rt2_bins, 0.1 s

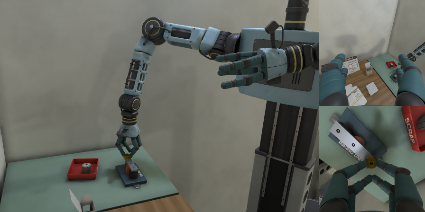R 300 -505 75, 0 0 -100, 35 -94 0, 17, tips 17 -17 130, 19 16 130, -19 5 127, -19 -4 127. L 440 -23 512, 54 -81 -22, -83 -56 3, 112, tips 19 66 131, 19 -66 131, -19 -66 131, -19 66 131. Camera 1020 292 620, -72 -63 -30, -67 74 4

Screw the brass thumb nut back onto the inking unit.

0 128 130 128 129 128 109 250 128 128 128 128 128 128 128 128 128 128 128 128 128 128 128 128 128 128 0 128 128 128 128 128 128 128 128 128 128 128 128
